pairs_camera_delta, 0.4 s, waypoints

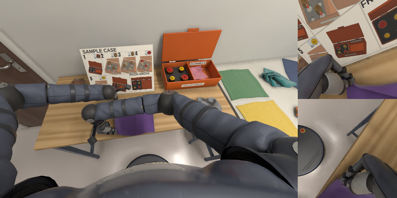R -189 179 644, 61 35 71, -78 41 47, 0, tips 14 45 123, 24 46 124, 6 50 127, -10 43 56, -22 41 51. L -215 1 755, 1 59 81, 38 75 -54, 0, tips 15 -45 124, 24 -46 124, 7 -51 128, -10 -42 56, -22 -41 51. Base. Head -8 58. Camera 1526, 0 -53 -85

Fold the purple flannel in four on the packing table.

R: position x=-3 y=+0 z=+0 rotation rx=-0.1 ry=+0.0 rz=+0.1 grip=+27 thumb thumb_x=+2 thumb_y=-22 thumb_z=+1 index index_x=+0 index_y=+21 index_z=+1 middle middle_x=+0 middle_y=+20 middle_z=-1 ring ring_x=+0 ring_y=-3 ring_z=+6 little little_x=+1 little_y=-2 little_z=+5 | L: position x=-5 y=-1 z=+2 rotation rx=+0.1 ry=+0.0 rz=+0.0 grip=+29 thumb thumb_x=+0 thumb_y=+22 thumb_z=+1 index index_x=+0 index_y=-23 index_z=+1 middle middle_x=+0 middle_y=-19 middle_z=-3 ring ring_x=+0 ring_y=+3 ring_z=+9 little little_x=+1 little_y=+2 little_z=+8 | base forward=+0 left=+0 turn_left=+0.0
